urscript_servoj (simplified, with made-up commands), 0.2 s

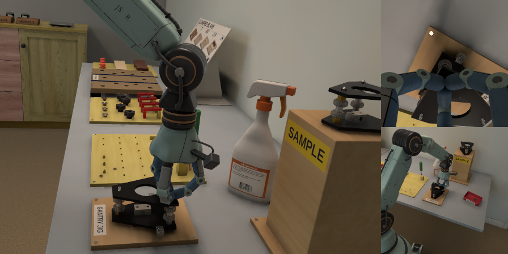R joints 28 27 92 7 52 160, 454 -242 70, 0 0 -100, -98 20 0, 2, tips 0 -8 132, 8 5 133, -8 4 133. Torso joints 156. Base. Camera 204 -803 440, 41 84 -34, 91 -40 10
servoj([0.4829, 0.4692, 1.6028, 0.1205, 0.9004, 2.7965])
rq_move(252)
set_thumb([0.000, -0.008, 0.132])
set_index([0.008, 0.005, 0.133])
set_middle([-0.008, 0.004, 0.133])
set_torso([0.156])
set_base([0.000, 0.000, 0.0000])

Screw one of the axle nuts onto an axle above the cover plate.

servoj([0.4821, 0.4705, 1.6034, 0.1202, 0.8985, 2.8871])
rq_move(248)
set_thumb([0.000, -0.010, 0.132])
set_index([0.010, 0.006, 0.133])
set_middle([-0.010, 0.006, 0.133])
set_base([0.000, 0.000, -0.0001])
